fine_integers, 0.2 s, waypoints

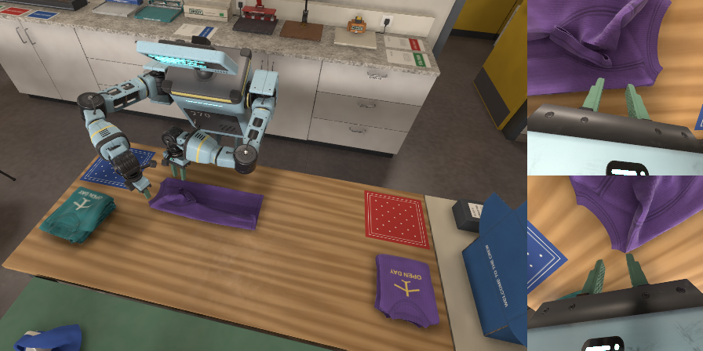R 539 -163 883, -11 0 -99, 42 91 -5, 38. L 403 -65 871, 14 0 -99, -31 -95 -4, 38. Base. Camera 1197 455 1865, -66 -11 -74, -20 98 4
53870,-16317,88306,-6542,-29615,435,3756,40253,-6495,87143,-30755,4914,-2190,3784,0,0,0

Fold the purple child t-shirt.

54081,-15520,87205,-4560,-29883,311,3756,40150,-8799,86343,-30965,3561,-2198,3784,-1,-2,0
